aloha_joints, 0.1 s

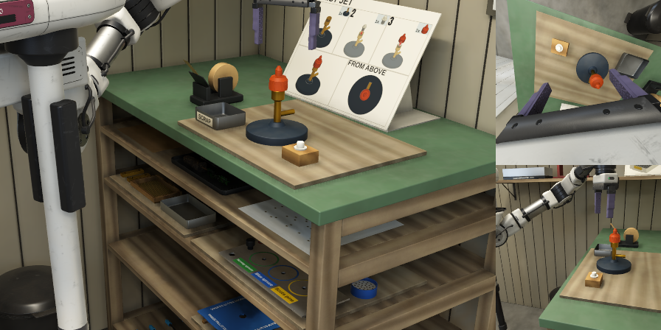R joints -23 114 65 81 65 115 102, 690 -191 243, -3 -2 -100, -15 99 -2, 110. Torso joints 534. Base. Camera -562 -996 556, 76 54 -37, 59 -81 2
[-0.405, 1.995, 1.143, 1.415, 1.138, 2.011, 1.777, 1.00, 0.534, 0.000, 0.000, 0.000]

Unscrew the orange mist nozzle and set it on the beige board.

[-0.456, 1.956, 1.162, 1.408, 1.202, 2.008, 2.314, 1.00, 0.536, 0.000, 0.000, 0.000]
